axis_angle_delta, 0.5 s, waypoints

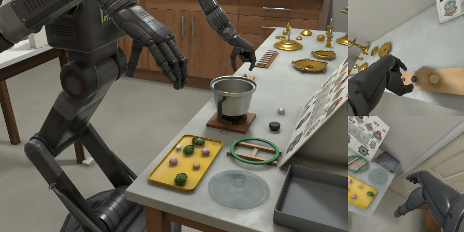R 423 -378 320, 0 0 -100, 100 0 0, 96, tips 15 -12 123, 21 106 124, 4 106 125, -13 107 122, -28 104 102. L 383 400 69, 0 0 -100, -87 -49 0, 29, tips 14 -16 124, 15 -78 125, 7 -43 74, -10 -40 66, -21 -39 60. Base. Camera 766 -984 584, -40 80 -46, 90 44 -3

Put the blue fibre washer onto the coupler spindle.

right position: 0.0 0.0 0.0; rotation: 0.88 0.47 0.06 0.1
left position: 0.0 0.0 -0.3; rotation: -0.54 0.19 0.82 0.5; gripper: 5.1; thumb: 0.1 1.7 0.2; index: 0.4 -1.6 0.2; middle: -0.2 -1.6 3.4; ring: 0.0 0.0 0.0; little: 0.0 0.0 0.0
base: 0.0 0.0 0.0
